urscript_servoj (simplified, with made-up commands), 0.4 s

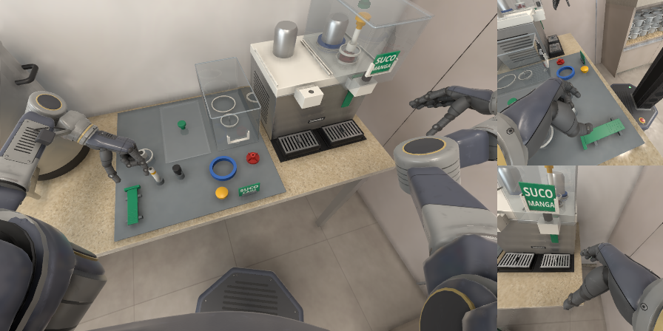R joints 22 71 53 48 -4 -103 -42, 588 -437 207, -3 50 -87, 100 5 0, 96, tips 15 -12 123, 21 106 124, 4 106 125, -13 107 122, -28 104 102. L joints 74 64 -76 65 104 -106 -64, 375 369 113, -44 -19 -88, -38 92 -1, 42, tips 15 -8 125, 15 -86 126, 6 -44 74, -10 -40 66, -22 -39 59. Torso joints 580. Base. Head 6 57. Camera 103 7 642, 54 5 -84, 10 -100 0
right: servoj([0.3825, 1.2414, 0.9335, 0.8445, -0.0631, -1.7921, -0.7322])
right: rq_move(0)
right: set_thumb([0.015, -0.012, 0.123])
right: set_index([0.021, 0.106, 0.124])
right: set_middle([0.004, 0.106, 0.125])
right: set_ring([-0.013, 0.107, 0.122])
right: set_little([-0.028, 0.104, 0.102])
left: servoj([1.2878, 1.1083, -1.3268, 1.1331, 1.8160, -1.8467, -1.1116])
left: rq_move(143)
left: set_thumb([0.015, -0.008, 0.125])
left: set_index([0.015, -0.086, 0.126])
left: set_middle([0.006, -0.044, 0.074])
left: set_ring([-0.010, -0.040, 0.066])
left: set_little([-0.022, -0.039, 0.059])
set_torso([0.580])
set_base([0.000, 0.000, 0.0000])
set_head([0.0987, 0.9983])

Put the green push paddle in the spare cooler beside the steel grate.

right: servoj([0.3824, 1.2421, 0.9333, 0.8474, -0.0631, -1.7950, -0.7320])
left: servoj([1.1181, 1.1270, -1.3481, 0.6729, 1.7845, -1.9097, -1.3700])
left: set_thumb([0.015, -0.007, 0.124])
left: set_middle([0.006, -0.044, 0.073])
left: set_little([-0.021, -0.039, 0.059])
